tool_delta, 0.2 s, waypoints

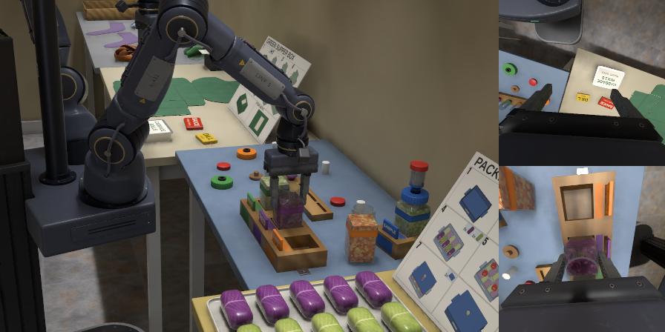R 110 646 1349, 0 100 0, -96 0 -29, 58. L -270 456 1899, 0 100 0, -51 0 86, 110. Base. Camera 742, 1 39 92, 100 -3 0

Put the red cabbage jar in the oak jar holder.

R499500500500500500518 L500500500500500500500
